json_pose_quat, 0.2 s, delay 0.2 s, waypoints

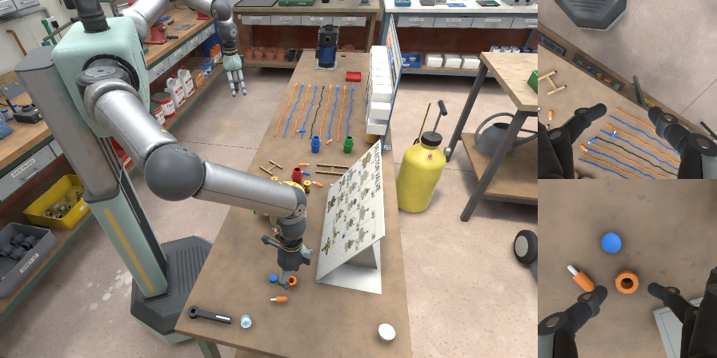R 433 -530 44, 0 0 -100, 71 70 0, 48, tips 0 -33 145, 23 98 133, 0 32 147, -23 102 129. L 455 301 286, 0 1 -100, -1 100 1, 50, tips 0 35 145, 23 -103 129, 0 -33 147, -23 -100 131. Base. Camera 270 -1000 857, 18 74 -65, 96 -27 -5
{"right": {"position": [0.433, -0.530, 0.044], "rotation": [0.001, 0.387, 0.922, -0.001], "gripper": 0.048, "thumb": [0.000, -0.033, 0.145], "index": [0.023, 0.098, 0.133], "middle": [0.000, 0.032, 0.147], "ring": [-0.023, 0.102, 0.129]}, "left": {"position": [0.455, 0.301, 0.286], "rotation": [0.002, -0.003, 1.000, 0.003], "gripper": 0.050, "thumb": [0.000, 0.035, 0.145], "index": [0.023, -0.103, 0.129], "middle": [0.000, -0.033, 0.147], "ring": [-0.023, -0.100, 0.131]}, "base": [0.000, 0.000, 0.000]}

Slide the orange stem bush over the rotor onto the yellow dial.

{"right": {"position": [0.432, -0.531, 0.025], "rotation": [-0.001, 0.380, 0.925, 0.000], "gripper": 0.047, "thumb": [0.000, -0.034, 0.145], "index": [0.023, 0.102, 0.129]}, "left": {"position": [0.455, 0.302, 0.286], "rotation": [0.001, -0.001, 1.000, 0.004], "middle": [0.000, -0.032, 0.147], "ring": [-0.023, -0.103, 0.128]}, "base": [0.000, 0.000, -0.001]}
